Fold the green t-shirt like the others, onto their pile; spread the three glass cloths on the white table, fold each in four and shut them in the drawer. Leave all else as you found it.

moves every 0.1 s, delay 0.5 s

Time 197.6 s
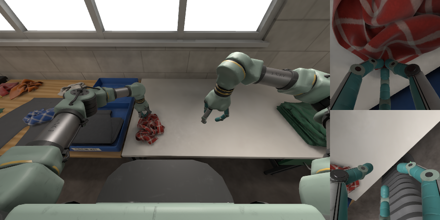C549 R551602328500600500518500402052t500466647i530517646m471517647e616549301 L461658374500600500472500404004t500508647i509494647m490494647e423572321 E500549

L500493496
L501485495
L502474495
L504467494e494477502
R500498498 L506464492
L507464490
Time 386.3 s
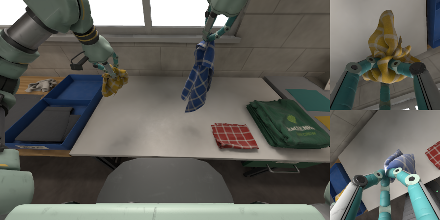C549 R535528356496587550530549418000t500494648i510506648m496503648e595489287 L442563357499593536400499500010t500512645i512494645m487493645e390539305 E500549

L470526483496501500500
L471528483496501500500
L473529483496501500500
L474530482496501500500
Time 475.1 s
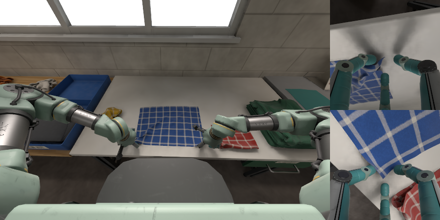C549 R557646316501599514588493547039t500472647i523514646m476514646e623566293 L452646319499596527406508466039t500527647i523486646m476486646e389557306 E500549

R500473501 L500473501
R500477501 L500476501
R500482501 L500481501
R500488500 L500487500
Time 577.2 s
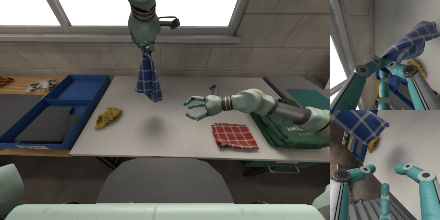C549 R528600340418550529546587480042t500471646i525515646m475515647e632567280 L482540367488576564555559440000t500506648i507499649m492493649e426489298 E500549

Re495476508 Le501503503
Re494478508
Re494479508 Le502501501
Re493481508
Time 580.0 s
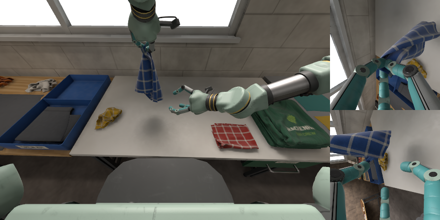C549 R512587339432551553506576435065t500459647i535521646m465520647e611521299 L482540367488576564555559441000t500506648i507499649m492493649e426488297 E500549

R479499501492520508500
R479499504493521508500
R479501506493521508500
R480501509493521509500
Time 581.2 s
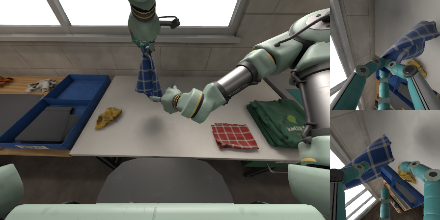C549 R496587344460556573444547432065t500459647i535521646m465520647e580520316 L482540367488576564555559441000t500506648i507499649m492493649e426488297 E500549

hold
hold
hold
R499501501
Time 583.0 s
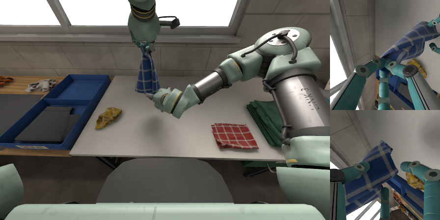C549 R490596356467557575432541439065t500459647i535521646m465520647e570529322 L482540367488576564555559440000t500506648i507499649m492493649e426488297 E500549

Rt500505500i496497500m505497500
hold
Rt500505500
Rt500505500i496498500m505497500
Rt500505500i496498500m505497500
Rt500505500i496498500
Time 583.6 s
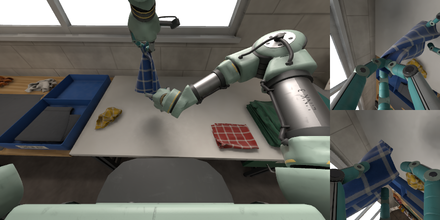C549 R489597357467557575432541439065t500459647i535521646m465520647e570530322 L482540367488576564555559440000t500506648i507499649m492493649e426488297 E500549

Rt500505500i496498500m505497500
Rt500505500i496498500m505497500
Rt500505500i497498500m505497500
Rt500505500i497498500m505497500
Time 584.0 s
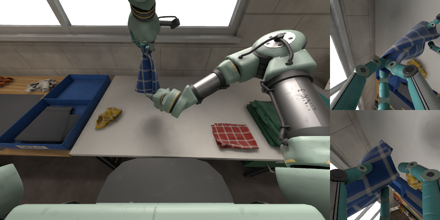C549 R489597357467557575432541439054t500465647i531518646m470517647e570530322 L482540367488576564555559441000t500506648i507499649m492493649e426488297 E500549

Rt500505500i497498500m505497500
Rt500505500i497498500m505497500
Rt500505500i497498500m505497500
Rt500505500i497498500m505497500
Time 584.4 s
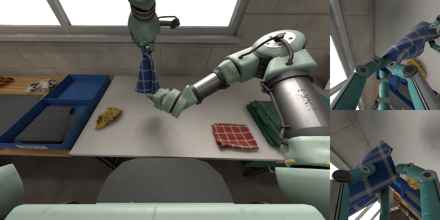C549 R489597357467557575432541439040t500473647i526515646m477513647e570530322 L482540367488576564555559440000t500506648i507499649m492493649e426488297 E500549

Rt500505500i496498500m505497500
Rt500505500m505497499
Rt500505500i496498500m505497499
Rt500505500i496498500m505497500
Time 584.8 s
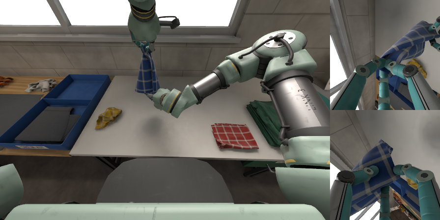C549 R489597357467557575432541439030t500478647i523513646m482510647e570530322 L482540367488576564555559440000t500506648i507499649m492493649e426488297 E500549

Rt500505500
Rt500505500i496498500m504498500
Rt500505500i496498500m505497500
Rt500505500m505497500
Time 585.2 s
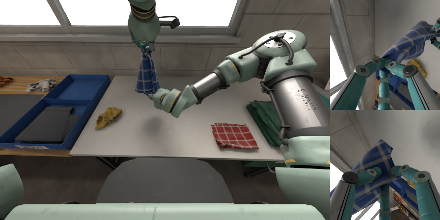C549 R489597357467557575432541439019t500484647i519511646m487507647e570530322 L482540367488576564555559440000t500506648i507499649m492493649e426488297 E500549

Rt500506499i496497500m506496499
Rt500508499i496497500m503497498
Rt500504498i496497500
Rt500503498i496497500
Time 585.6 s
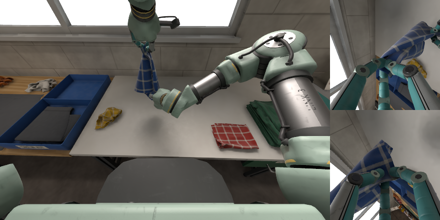C549 R489597357467557575432541439008t500490647i514509646m492505647e570530322 L482540367488576564555559440000t500506648i507499649m492493649e426488297 E500549

Ri495497500
Ri495497500
Ri494497499
Ri493497499
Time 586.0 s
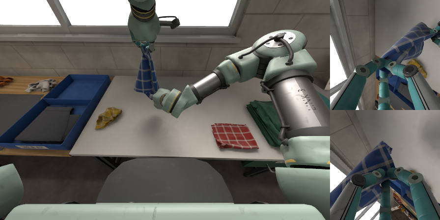C549 R489597357467557575432541439004t500492649i511506647m493506649e570530322 L482540367488576564555559440000t500506648i507499649m492493649e426488297 E500549

Ri492497499
Rt500511495i487494492m514491492
Rt500519489i478488483m525486483
Rt500525484i471484474m533482474
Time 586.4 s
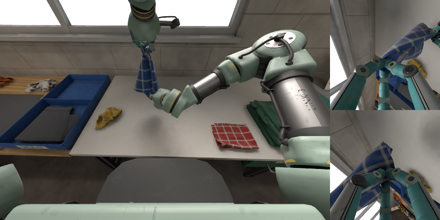C549 R489597357467557575432541439002t500492648i508504648m492506649e570530322 L482540367488576564555559440000t500506648i507499649m492493649e426488297 E500549

Ri472485475
Ri472485476
hold
hold
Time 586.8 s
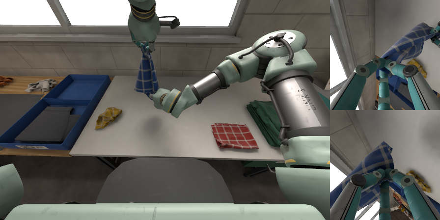C549 R489597357467557575432541439000t500492648i506502649m490505649e570530322 L482540367488576564555559440000t500506648i507499649m492493649e426488297 E500549

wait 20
R504499499499499499500e503495498 L499500499500502501500
R508499500499497497500e508493497 L498501500499505503500
R515499502498495494500 L497503502498509505500
R519500503498493492500 L496505503498512507500
R522500505498492491500 L496507504497514508500
R523500505498492490500 L496508504497515508500
R523499505498492490500 L496508504497515509500
R523498505498492490500 L495508504497515508500
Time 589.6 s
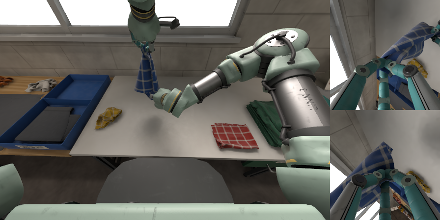C549 R490597357467558575433541438000t500493647i505502648m491505649e570529322 L481540367488576564553559439000t500506648i507499649m492493649e426489297 E500549

R523498505497492490500 L495509504497515509500
R523497505497491490500 L496509504497515508500
R523497506497491490500 L496509504497515509500
R522497506498491490500e513488490 L496510503497515508500
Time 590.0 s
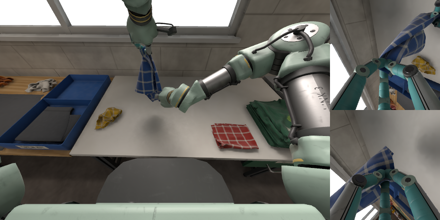C549 R497598359467563571442546432000t500494647i505502648m491505649e577526319 L480543369491577563539561431000t500506648i507499649m492493649e423492300 E500549

R522496506498492490500e515494491 L497511503497516509500
R521496506498492490500m532482475e516499493 L497511503497516508500
R521495506498492490500e517501493 L497512504497515509500
R521495506498492490500e516502494 L497512504497515508500
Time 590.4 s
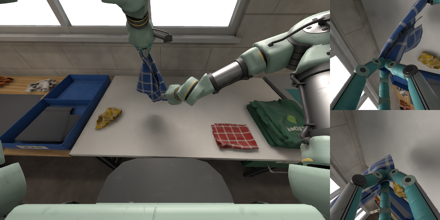C549 R504598361468568566454550426000t500494647i505502648m491505649e582520316 L479546370494579561520561423000t500506648i507499649m492493649e420496302 E500549

R521494506498492490500e514502494 L498513503497515509500
R520494505497491490500e511499494 L498513503497515508500
R520494505497491490500e510499494 L499513503497515509500
R519494505497491490500e509501495 L499513503497515508500
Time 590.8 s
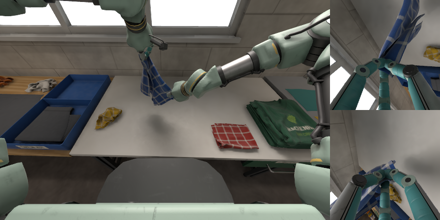C549 R511597363470573561467552421000t500494647i505502648m491505649e587517312 L478550372497581559501559419000t500506648i507499649m492493649e417501305 E500549

R519493506498492489500e507500496 L500514503497515508500
R519493506498492489500 L500514503497515508500
R518492506498492490500e504500498 L500515503497515509500
R518492506498491490500e506504499 L500515502497515509500
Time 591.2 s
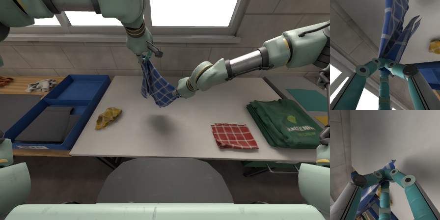C549 R519596365473579555483553417000t500494647i505502648m491505649e593517309 L477555373499583556479555419000t500506648i507498649m492493649e415507308 E500549

R517492506498491490500e505504499 L500516502497515509500
R517492506498491490500e502502500 L501516503497516508500
R516492506497492490500 L501516503497516508500
R516490507498492490500 L501516503497515508500
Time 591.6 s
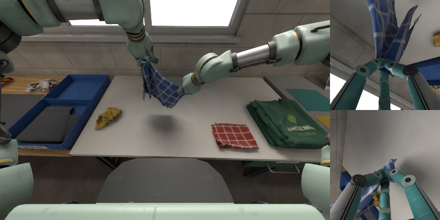C549 R525594368478583551497552414000t500494647i506502648m491505649e596516307 L477560375501585553461549422000t500506648i507498649m492494649e415511310 E500549

R515490507498492490500 L502517502497515509500
R515490507498492489500 L503517502497515509500
R515489507498492489500 L504517502497515509500
R514489506497491489500 L504517502497515508500
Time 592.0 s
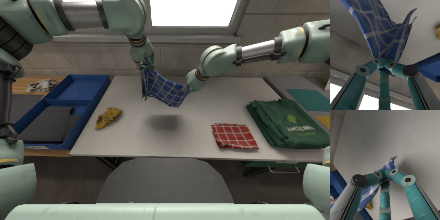C549 R530593369481586547509549413000t500494647i506502648m491505649e597516307 L477565376501586550445543428000t500506648i507498649m492494649e415515312 E500549

R513489506497491490500 L504518502497515508500
R513489507497492490500 L504519502497515508500
R512489507498492490500 L505519502497515509500
R511489506498492490500 L506518502497515508500
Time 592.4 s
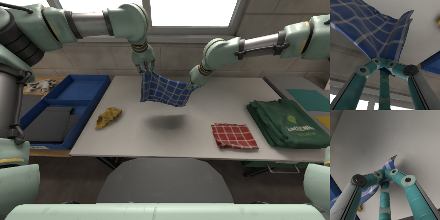C549 R536590372487589544522545414000t500494647i506502648m491505649e597515306 L478571377501588547430534437000t500506648i507498649m492494649e416519314 E500549

R509490505498493491500 L506515502497513507500
R507492504499494493500 L504512501498510506500
R504495502 L503507500499506504500
L501503499
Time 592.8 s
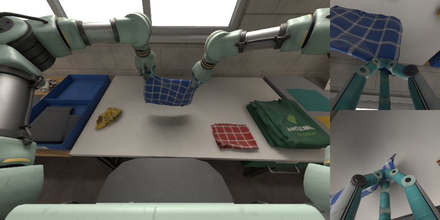C549 R541587375495592539537538415000t500494647i506502648m491505649e595514306 L479578378500590543416524451000t500506648i507498649m492494649e419525317 E500549

R501498499
L499499498500501500500
hold
hold
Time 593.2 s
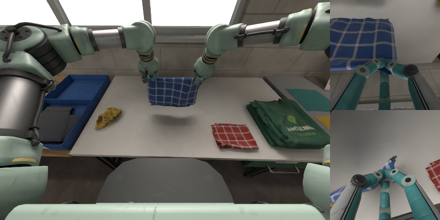C549 R544585377500593537546533418000t500494647i506502648m491505649e594513307 L481583379499591541409516462000t500506648i507498649m492494649e421528319 E500549

L500498499
hold
hold
hold
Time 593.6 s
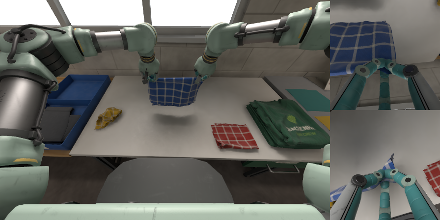C549 R545584377501593537548533418000t500494647i506502648m491505649e594513307 L482584379498592540408514464000t500506648i507498649m491494649e422528319 E500549

hold
hold
hold
hold
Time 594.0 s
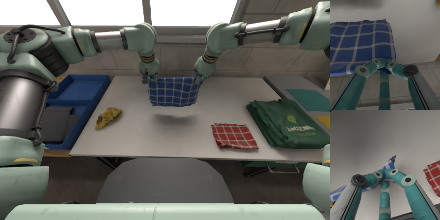C549 R545584377501593537548533418000t500494647i506502648m491505649e594513307 L482584379499592540408514465000t500506648i507498649m491494649e422528319 E500549

hold
hold
hold
R499498497 L499499497
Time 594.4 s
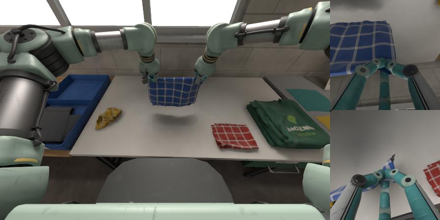C549 R545584377501593537548533418000t500494647i506502648m491505649e594513307 L482584379499592540408514465000t500506648i507498649m492494649e422528319 E500549

R499499493499500500500 L499499493499500500500
R500499486 L499499486
R500500477497500500500 L499500477498500500500
R500500469497500500500 L499501468497500500500
R500500464496500500500e507492491 L498501464496500500500
R500501462496500500500e507491490 L498501462495500500500
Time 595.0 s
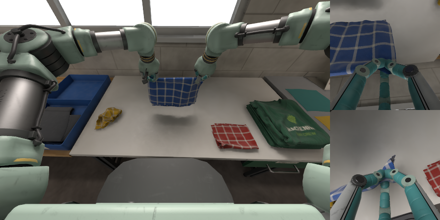C549 R545584377501593537548533418000t500494647i506502648m491505649e594513307 L482584379499592540408514465000t500506648i507498649m492494649e422528319 E500549

R500502462495500500500 L499502462495500500500
R500503461495500500500 L499503462495500500500
R500503462495500500500 L498503462495500500500
R500503462495500500500 L498504462495500501500
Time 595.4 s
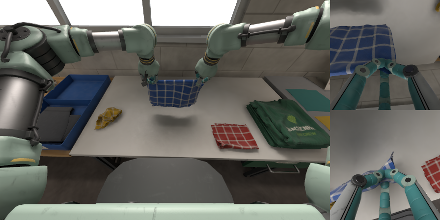C549 R545585371501594535548531418000t500494647i506502648m491505649e596511305 L482584373499592538408514464000t500506648i507498649m492494649e419527318 E500549

R500504462495500500500 L499504461495500501500
R500504462495500500500 L499504462495500500500
R500505462494500500500 L499504462494500500500
R499505462494500500500 L499506463494500500500
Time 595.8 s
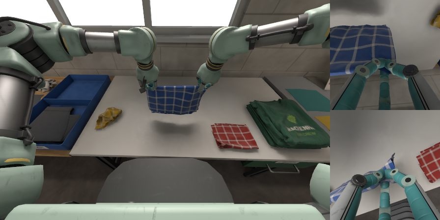C549 R545586358500595530548526416000t500494647i506502648m491505649e600508300 L481585360499594533408512464000t500506648i507498649m492494649e416523316 E500549

R499506462494500500500 L499506463494500500500
R499507462495500500500e508505497 L499507463495500500500
R499507463496500500500e509507498 L499507462496500500500
R499508463496500500500e507506498 L499508462496500500500
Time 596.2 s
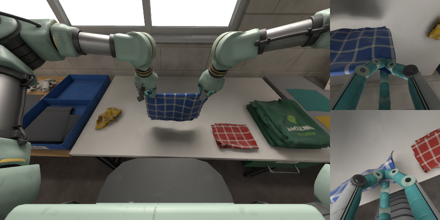C549 R545587347500597526548523415000t500494647i506502648m491505649e602507298 L481587349498596529407510463000t500506648i507498649m492494649e415521314 E500549

R500509463496500500500e505503498 L499509462496500500500
R500510463496500500500 L499510463495500500500
R499511464495500500500 L499511464495500501500e503504503
R499513466495500500500 L499513466495500501500
